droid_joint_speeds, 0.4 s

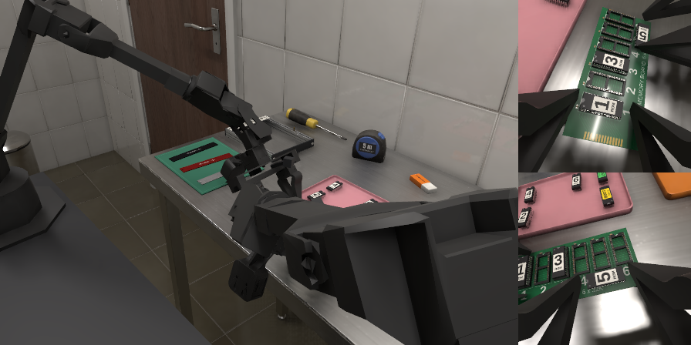R joints 66 37 83 -52 53 -85, 399 -23 22, 69 0 -72, 0 -100 0, 47. L joints 36 31 91 47 43 95, 433 74 15, 0 -62 -79, -100 -1 0, 51. Camera -28 -350 473, 59 63 -51, 73 -68 0

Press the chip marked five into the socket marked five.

[-0.07, -0.02, -0.26, 0.28, 0.25, 0.53, 0.29, 0.00, 0.00, 0.00, 0.00, 0.00, 0.00, 0.23]
